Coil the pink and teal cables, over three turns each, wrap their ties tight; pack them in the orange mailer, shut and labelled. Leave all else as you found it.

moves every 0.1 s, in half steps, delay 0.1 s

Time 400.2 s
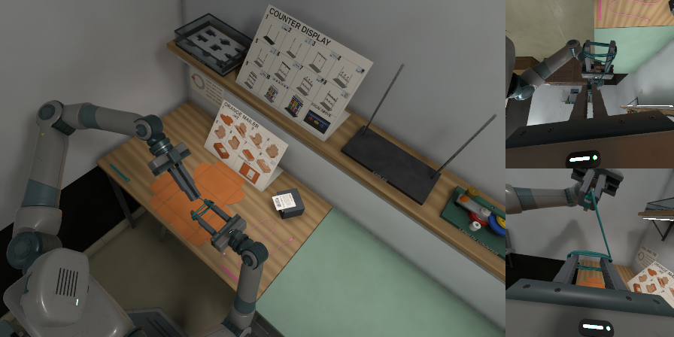C555 R481765391427508567568497574052e519829298 L479739381559551437563520575010e360721442

R495484496506502511500 L449594415433488512500e449622512
R495488496505500509500 L460608440446488502500e449632507
R498492497503500508500e490504500 L472616461463486491500e452636500
R500494497505500506500e487508500 L489602483483486475500e458640492
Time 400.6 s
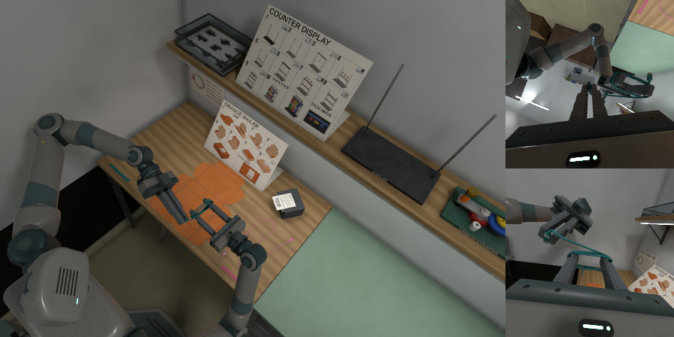C555 R480763391427502568568499573052e516831298 L471755368563528427555550567010e350739444

R500494497505500506500 L504580495497486464500
L515558506507486454500
R503494498504498505500 L523548513510488451500
R503494498504498505500 L529542521516490455500
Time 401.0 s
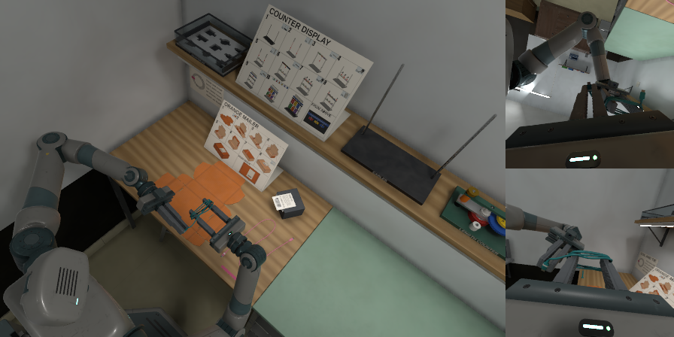C555 R480763390426499567567499574052e514833298 L472769368573511433559540570010e343762442

R502494499504496505500 L532536528519494460500
L536528533526498465500
R500494497501496502500 L535520536528500471500
L527512525524500482500
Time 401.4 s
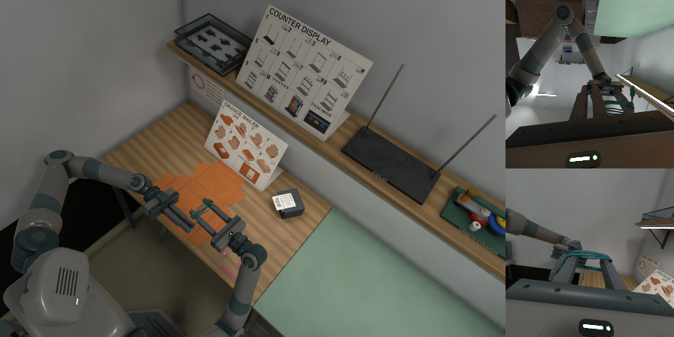C555 R480763391425496566566499575052e513833298 L477775373577500436563518575010e343783437

L515506513515500491500
L505504504
hold
hold
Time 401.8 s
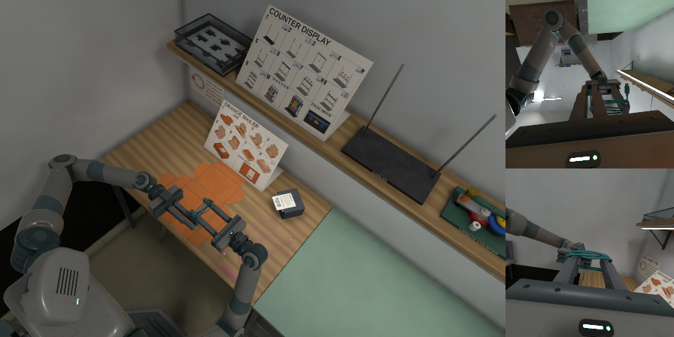C555 R480763391424496565565499576052e513833299 L480775376577499436564507576010e345788436

hold
L500498497500500500500
hold
hold
hold
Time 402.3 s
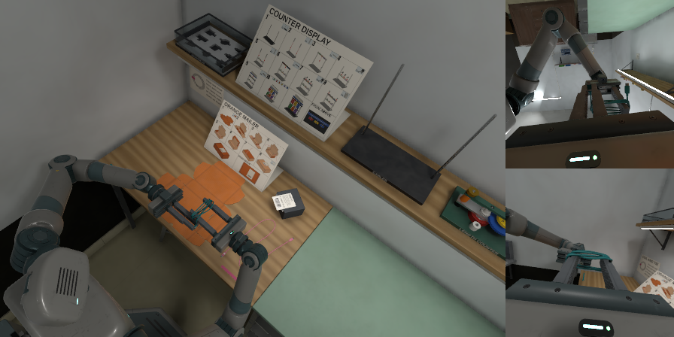C555 R480763391424496565565498576052e513833299 L479775375577498436564508577010e345788435

hold
R501498494496498498500 L502500499503500500510
R502500493494498495500 L495502504
R504500495494500495500 L468504525504500502500
R502502496 L440504550504500505540
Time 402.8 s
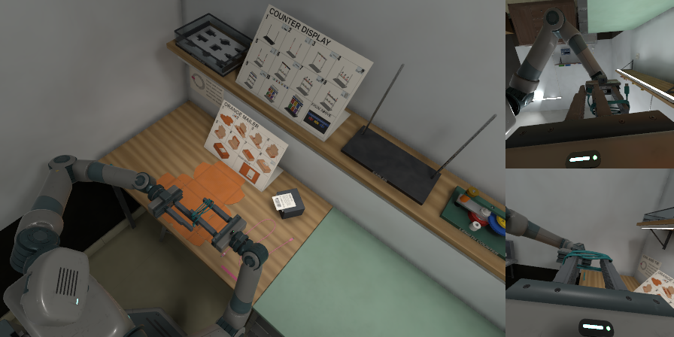C555 R480762390424497565565499576052e514832299 L479775376577498436564507577020e345788435

L428500567501492514500e410458489
L433494567498486524500e411428496
L459480552497480532500e433404509
L483468534497476538500e464398515
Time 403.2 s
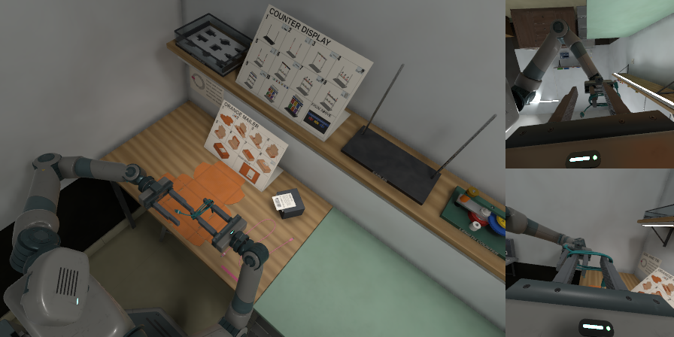C555 R480763390424500565565500576053e516831299 L469776386579504439560511579060e331782433

L499460521495474539500e485396519
L502454516495474539500e499400518
L498450514496474541500e508408517
L498444514496474541500
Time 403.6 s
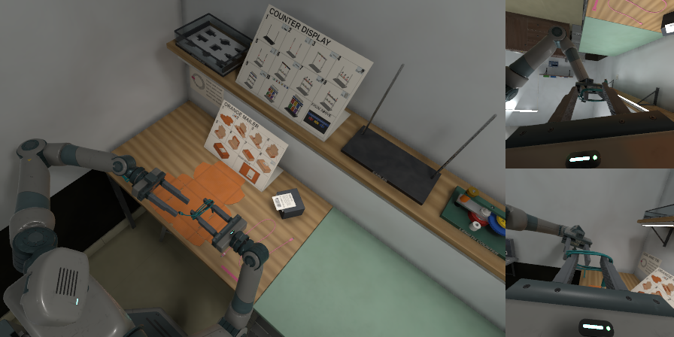C555 R481763390424500565565500576053e516831299 L467770391584522451544525586060e326764436

L498442514495472542500
L500442513494470545539
L501444512495464555500e574420526
L502446509495456565500e605410530
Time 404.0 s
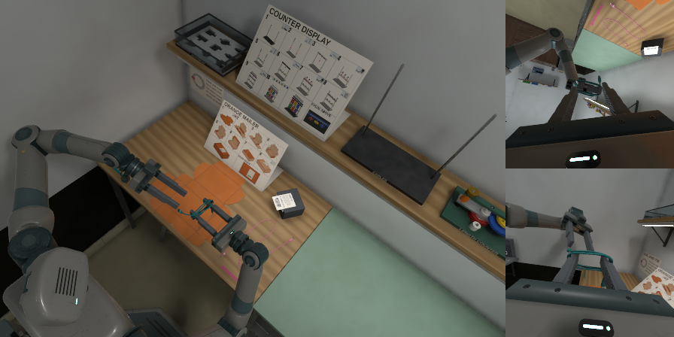C555 R480763390424500565565500576053e515831298 L466761394583542463522535591060e330749439

L518450501494450573500e651382527
L541456491492446577500e688352513
L561468478491446580500
L572480469491444583500
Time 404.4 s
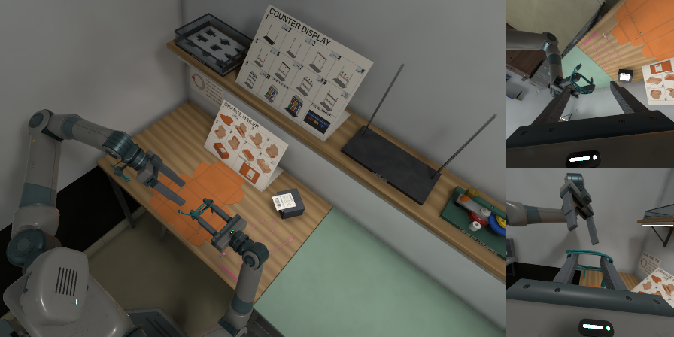C555 R480763390424500565565500576053e516831299 L469752395567572482482540590099e352730443

L576494464492444585500
L578506460492444585500
L571520457496450579500e709416403
L555534463505466559500e660446413
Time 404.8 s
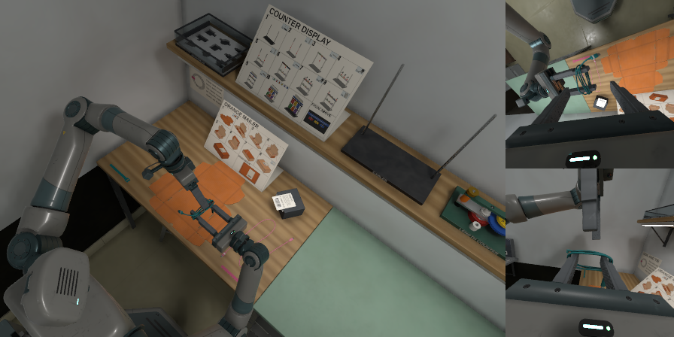C555 R481763390424500565565500576053e515831298 L482750390527596493437523574099e391706434

L535542473513484536500e606474438
L512548486e556504474
L499548496505500504500e524518499
L496542501
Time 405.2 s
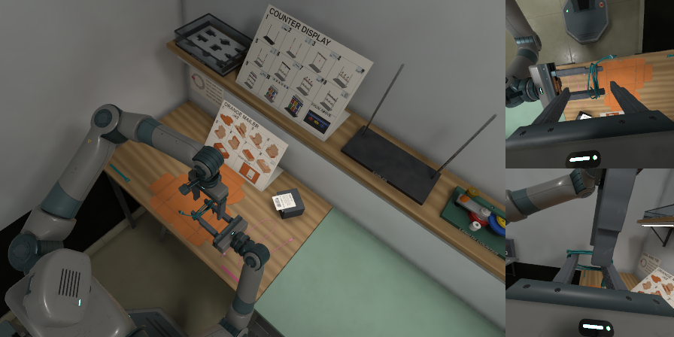C555 R481763390424499565565500576053e516831299 L490757385500600500423500564099e414699422

L497532502499500498475
L497518500
L496506501500500500460
R499498498 L493500501500500500476
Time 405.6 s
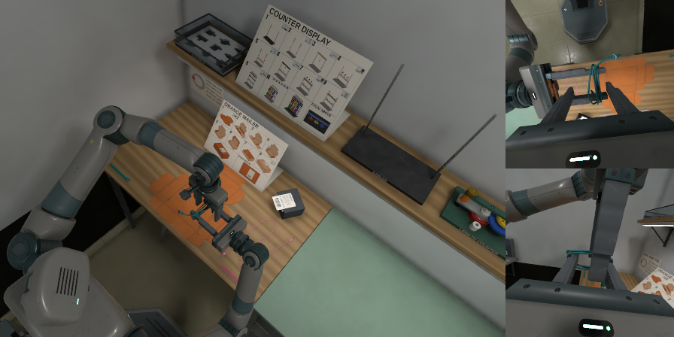C555 R481763390424500565565500576053e515831298 L490764385500600500423500564074e414702423

L490498503500500500476
L491498505
L492498503500500500492
hold
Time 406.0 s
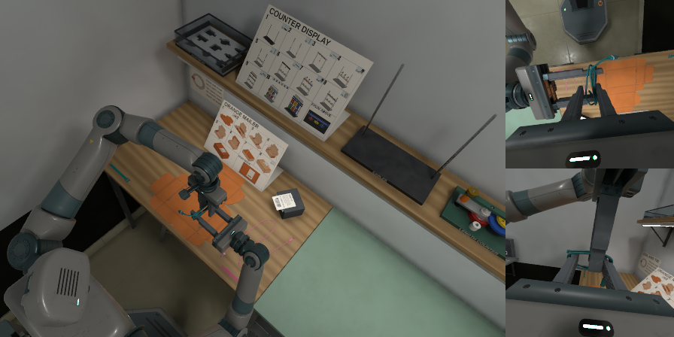C555 R481763390424499565565500576052e516831298 L489764386500600500423500564030e413703424

L498498497494500492496
L502498493477500470500
L504496492457500448497
L504494492444500432500
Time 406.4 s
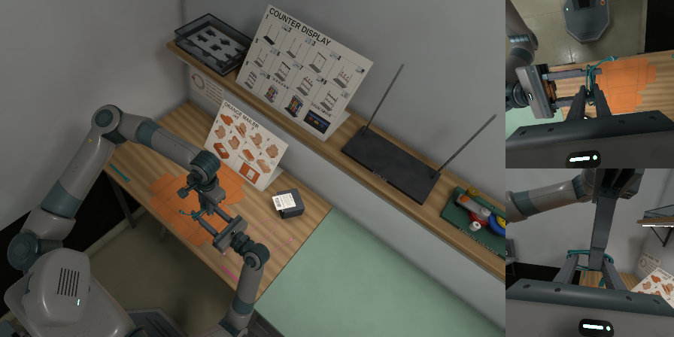C555 R481763389424499565565499576052e515831298 L489764386504600496423506564019e410704427

L502492493438500424497e344640586
L504490492437500422500e348658568
L505488491438500424496e357668548
L506488488443502430500e378670529
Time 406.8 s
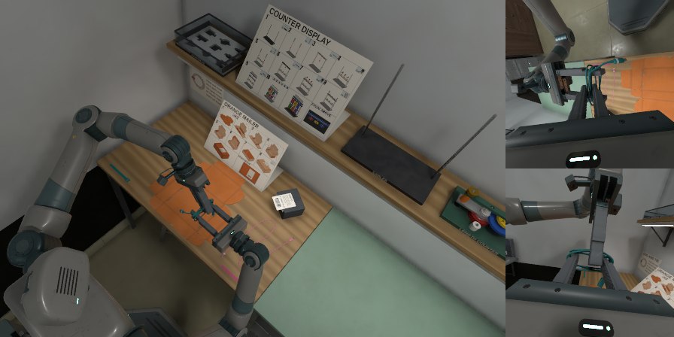C555 R481763390424500565565500576052e515831298 L490763385544582464437557553014e384726442

L505490491449500438495e405656511
L505492494462500454495
L504494495473500468500
hold
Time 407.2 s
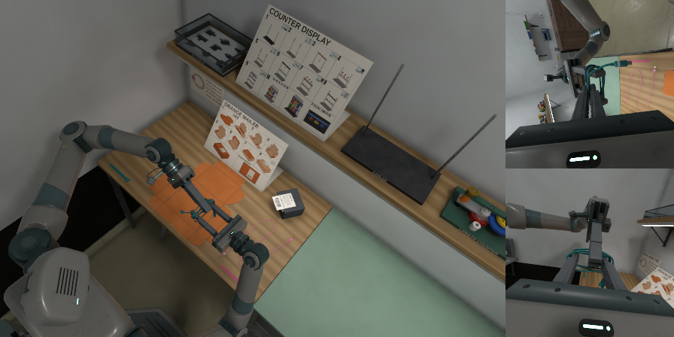C555 R481763390424500565565500576052e516832298 L490762384568547444464589530005e366751446

hold
L501498494499500498490
hold
hold
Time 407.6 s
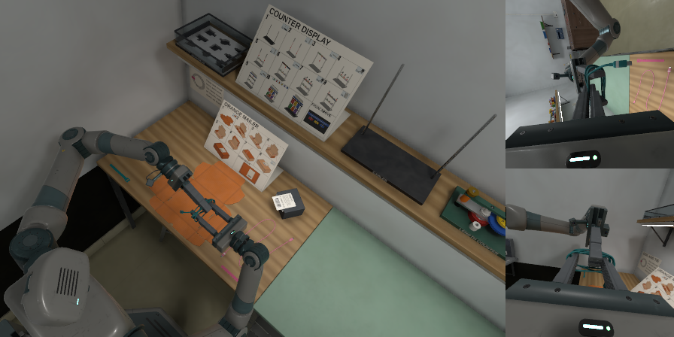C555 R481763390424500565565500576052e516832299 L491761384571538441471593524005e363757445

hold
R500506500500498500490
R502512503500498500490
R505520504500500500490
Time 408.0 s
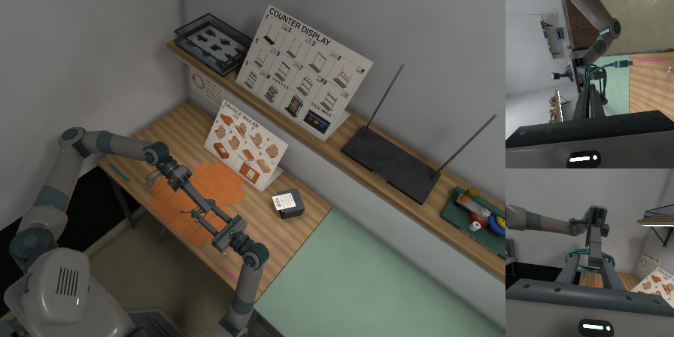C555 R481763390424500565565500576042e516832299 L491761384571538441471593524004e363757445

R506520505500500500490
R505520504500500500490
R503516500500500500490
R500512500500500500490
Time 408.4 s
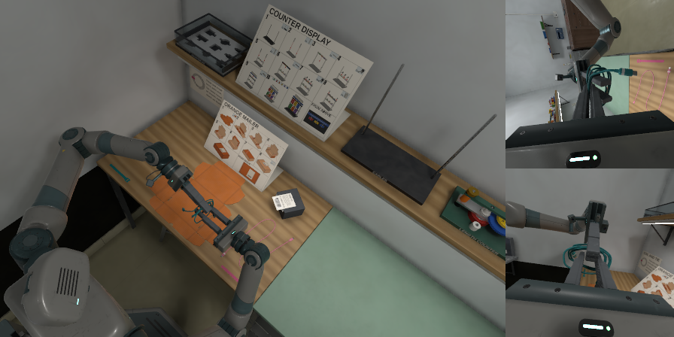C555 R482766391424499565565499576026e515833298 L491761384571538441471592524004e364757445

R500510497499500498490
R501508494499500498490
R505508491
R513506485
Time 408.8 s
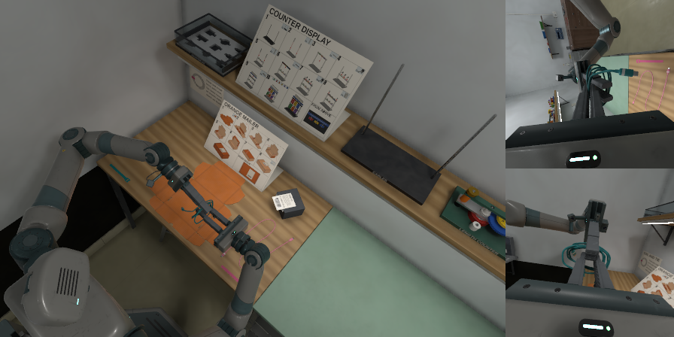C555 R482767392424499565565499576020e514833297 L491762384571538441470592524004e364757445

R523506477
R534506469
R543506461e514502469
R556504454e516502462
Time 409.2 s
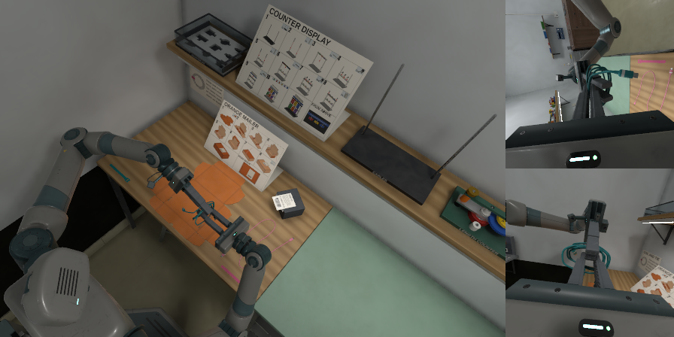C555 R483767390424500565565499576020e516833296 L492762382571537441471593524004e365758445

R568504444e520500454
R582502436e528500445 L478492524
R591502429
R582498439501504504491
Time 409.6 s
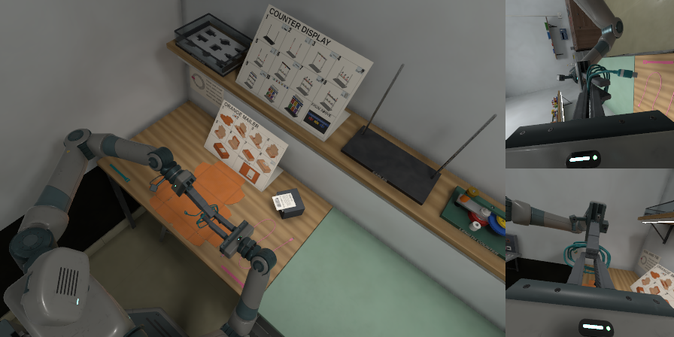C555 R488768385423502564564499577018e518832292 L495762380572534439474594522003e367759445

R540500466
hold
L494498502501500502500
R503502498500500500500
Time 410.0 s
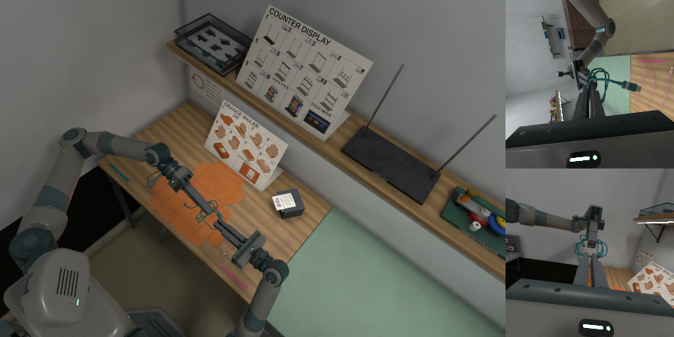C555 R498767378424500565565499576007e522832286 L491761383571537441471593524004e364757445

L496498501
hold
hold
R499498498500500500500 L498498497
